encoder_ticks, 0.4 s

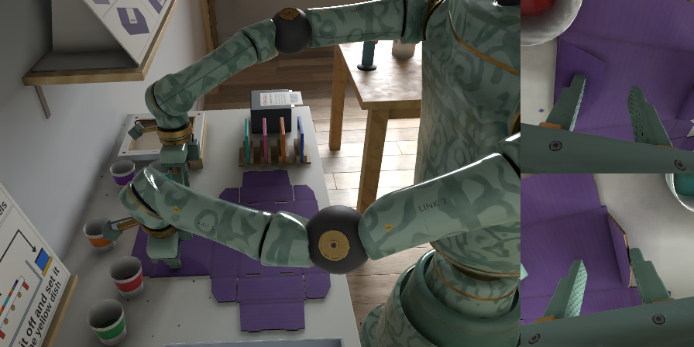R joints 98 7 -108 45 132 -84 59, 637 -84 855, 0 13 -99, 0 -99 -13, 46. L joints 70 3 -39 44 87 -105 57, 637 63 827, 1 -35 -94, -1 -94 35, 45. Torso joints 273. Base. Camera 460 669 1456, 1 -80 -60, -100 2 -4
3160,2132,818,2562,3547,1091,2725,46,2849,2081,1603,2550,3036,850,2699,45,273,0,0,2048

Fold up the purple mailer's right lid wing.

3107,2144,896,2543,3573,1161,2634,45,2849,2075,1605,2532,3034,865,2680,45,271,0,0,2049
